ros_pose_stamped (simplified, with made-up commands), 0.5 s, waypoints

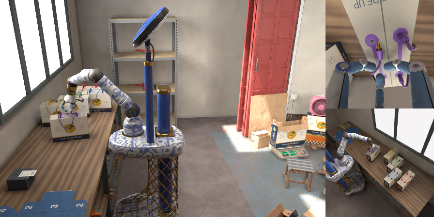R 557 -222 207, 23 2 -97, 49 86 13, 20, tips 0 -18 133, 16 9 133, -16 9 132. Base. Camera -44 1896 1039, -5 -93 -36, -100 6 -1
pose: {position: {x: 0.5574, y: -0.2218, z: 0.2070}, orientation: {x: 0.257, y: 0.960, z: 0.038, w: 0.108}}
gripper: {position: 0.0202}
thumb: {thumb_x: 0.0000, thumb_y: -0.0177, thumb_z: 0.1330}
index: {index_x: 0.0162, index_y: 0.0093, index_z: 0.1328}
middle: {middle_x: -0.0156, middle_y: 0.0089, middle_z: 0.1325}
base: {forward: 0.0000, left: 0.0000, turn_left: 0.000}

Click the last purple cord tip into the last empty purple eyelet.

pose: {position: {x: 0.5577, y: -0.2212, z: 0.1919}, orientation: {x: 0.249, y: 0.961, z: 0.041, w: 0.117}}
thumb: {thumb_x: 0.0000, thumb_y: -0.0176, thumb_z: 0.1330}
index: {index_x: 0.0160, index_y: 0.0093, index_z: 0.1329}
middle: {middle_x: -0.0161, middle_y: 0.0094, middle_z: 0.1328}
